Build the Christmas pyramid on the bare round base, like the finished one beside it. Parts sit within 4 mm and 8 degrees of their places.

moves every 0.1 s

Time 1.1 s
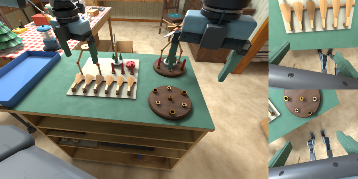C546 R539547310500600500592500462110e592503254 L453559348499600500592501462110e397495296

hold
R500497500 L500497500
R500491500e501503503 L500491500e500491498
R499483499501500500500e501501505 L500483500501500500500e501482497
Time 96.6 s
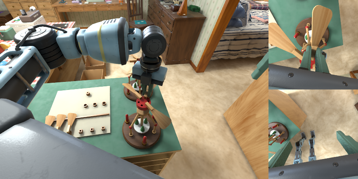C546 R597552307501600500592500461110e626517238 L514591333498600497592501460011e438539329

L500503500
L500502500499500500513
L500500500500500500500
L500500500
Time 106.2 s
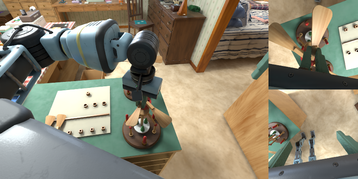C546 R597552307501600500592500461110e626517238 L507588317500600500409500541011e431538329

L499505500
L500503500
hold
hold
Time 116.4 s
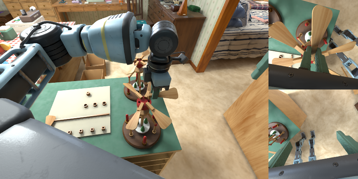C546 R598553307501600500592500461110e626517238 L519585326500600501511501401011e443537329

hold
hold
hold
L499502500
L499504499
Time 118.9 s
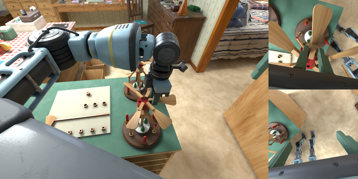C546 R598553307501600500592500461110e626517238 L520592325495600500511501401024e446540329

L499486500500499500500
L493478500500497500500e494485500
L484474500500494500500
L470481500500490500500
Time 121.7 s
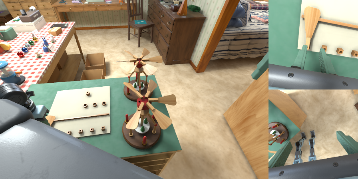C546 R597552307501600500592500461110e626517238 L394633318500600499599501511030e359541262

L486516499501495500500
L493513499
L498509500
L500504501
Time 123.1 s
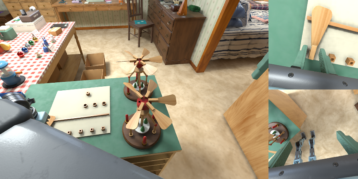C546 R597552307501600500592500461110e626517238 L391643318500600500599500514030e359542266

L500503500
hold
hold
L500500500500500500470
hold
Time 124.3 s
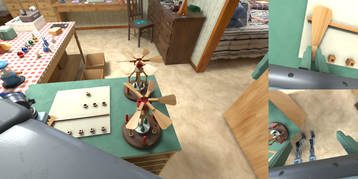C546 R597552307501600500592500461110e626517238 L391644318500600500599500514011e360542266

L501486500500501500500
L503479500500503500500
L506476501500508500500
L513475503500517500500e499502494
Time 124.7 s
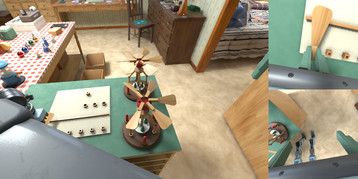C546 R597552307501600500592500461110e626517238 L392636318500600500600500509011e359540262

L521476504500526500500
L527479505500533500500
L530483505500536500500
L531485505500537500500
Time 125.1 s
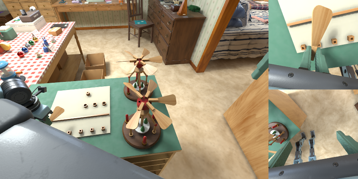C546 R597552307501600500592500461110e626517238 L403627320500600500593501464011e359541265

L531485504500538500500
L531485504500538500500
L531485504500538500500
L530485504500538500500
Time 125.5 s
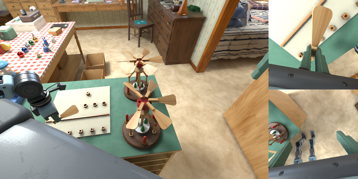C546 R597552307501600500592500461110e626517238 L416620322500600501560501420011e362542273

L531484503500538500500
L531484503500538500500
L531485503500538500500
L531485503500538500500
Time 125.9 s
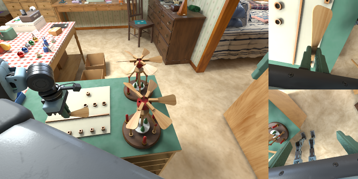C546 R597552307501600500592500461110e626517238 L429614323500600501507501400011e366544282

L531485503500538500500
L531484502500538500500
L530484502500538500500e517498526
L530485501500537500500
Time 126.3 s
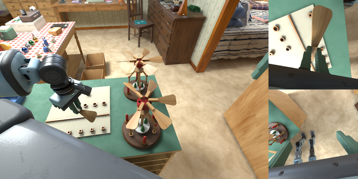C546 R597552307501600500592500461110e626517238 L441608324500600501458501409011e372545294

L531484502500537499500
L531485501499538499500
L531485501500538500500
L530485500500538500500
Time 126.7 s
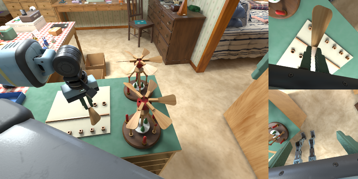C546 R597552307501600500592500461110e626517238 L456600325500600500413500451011e381544304

L531485501500538500500
L531485500500537500500e526493522
L531484500500538500500e527491521
L530484500500538499500e526492518
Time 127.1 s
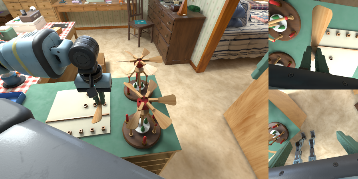C546 R598552307501600500592500461110e626517238 L469594325500600500400500506011e393542314

L531485499500538499500e529494518
L531484499500538500500e530493517
L530485499500538500500e530493515
L531485499500538500500
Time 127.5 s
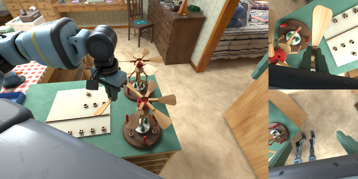C546 R597552307501600500592500461110e626517238 L480588325500600500415500553011e406539321

L531485498500538500500
L531484498500538500500
L530485498500537499500
L527489498500533499500
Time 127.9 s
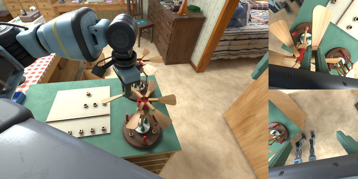C546 R598553307501600500592500461110e626517238 L494581324499600500456500590011e419537326

L522495499501527500500e522495505
L513507499501517500500
L505517500500507500500
L501517500
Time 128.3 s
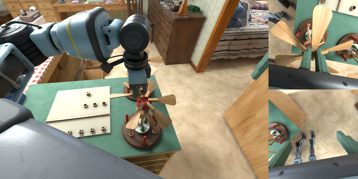C546 R597553307501600500592500461110e626517238 L501582323499600500489500599011e426537328

L500511500
hold
hold
hold
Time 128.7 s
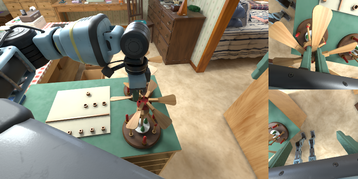C546 R597552307501600500592500461110e626517238 L502585323499600500489500599011e426539328

L500503500
L500505501500501500500
L500506500
L500505500
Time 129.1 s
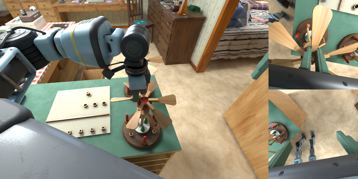C546 R597552307501600500592500461110e626517238 L502587323499600500490500599011e426540328

L500505500
L499505500
L499505500
L499504500
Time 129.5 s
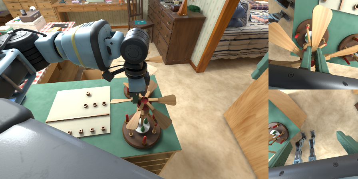C546 R598552307501600500592500461110e626517238 L501589323499600500490500599011e425541328

L500503500
L500501500
hold
hold
L500502500500500498500
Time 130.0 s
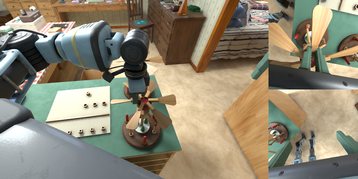C546 R597552307501600500592500461110e626517238 L501590323499600500490500599011e425541328

L499505500500499497500
L498506499500499497500
L499504499500499497500
L500503499
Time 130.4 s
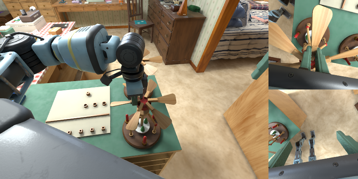C546 R597552307501600500592500461110e626517238 L501592323503600500489500599011e422543327

L500502500500500499500
hold
L500500500500500500513
L500500500
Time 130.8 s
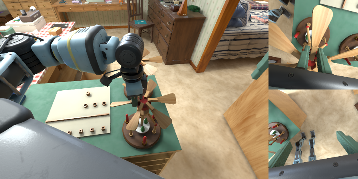C546 R598552307501600500592500461110e626517238 L501592323504600500489500599024e422543327

hold
hold
L500499500
L500494500
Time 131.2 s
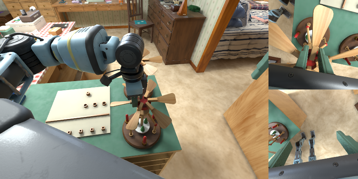C546 R597552307501600500592500461110e626517238 L501592323504600500489500599024e422543327

L500486500
L499476501
L497467501e498481499
L488463504
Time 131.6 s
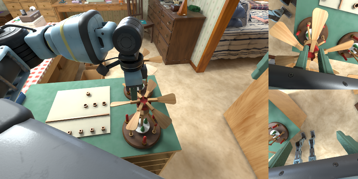C546 R597552307501600500592500461110e626517238 L500580323504600500489500599024e422538327

L480464507500500500536
L479472507
L482481506
L488489505
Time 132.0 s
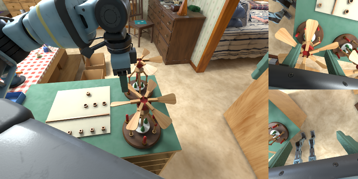C546 R598552307501600500592500461110e626517238 L492570326505600500488500599060e415533325

L493493503
L497497501
hold
hold
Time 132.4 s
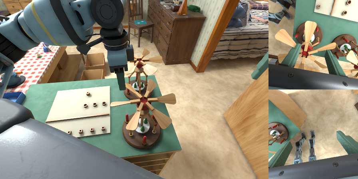C546 R597552307501600500592500461110e626517238 L490568327504600500489500599060e413533324

L500500500
hold
hold
hold
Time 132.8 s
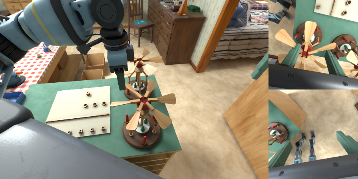C546 R597552307501600500592500461110e626517238 L490568327504600500489500599060e413533324

hold
hold
hold
hold
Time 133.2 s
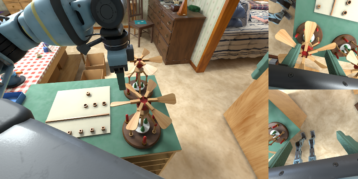C546 R597552307501600500592500461110e626517238 L490568327504600500489500599060e413533324

done
